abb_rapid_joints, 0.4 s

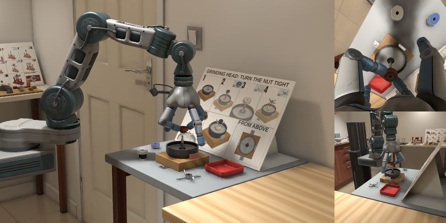R joints 46 -4 19 93 0 68 -41, 466 -390 96, 0 0 -100, 100 -4 0, 27, tips 0 -22 126, 98 0 155, 0 24 127, -100 0 155. Torso joints 512. Base. Camera -410 -1645 523, 53 82 -22, 84 -54 0
MoveAbsJ [46.3,-3.7,18.6,93.4,0.5,67.9,-40.9], vmax, fine, tool0;
g_MoveTo 26.8;
Set_thumb [0.0,-22.3,126.5];
Set_index [97.7,0.0,155.2];
Set_middle [0.0,23.5,126.6];
Set_ring [-100.1,0.0,154.5];
Set_torso [512.4];
Set_base [0.0,0.0,0.0];

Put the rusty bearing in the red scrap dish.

MoveAbsJ [46.3,0.2,35.6,68.1,0.8,76.3,-32.1], vmax, fine, tool0;
g_MoveTo 12.2;
Set_thumb [0.0,-19.4,124.1];
Set_index [97.0,0.0,156.2];
Set_middle [0.0,17.8,123.1];
Set_ring [-97.0,0.0,156.2];
Set_base [0.2,0.0,0.0];
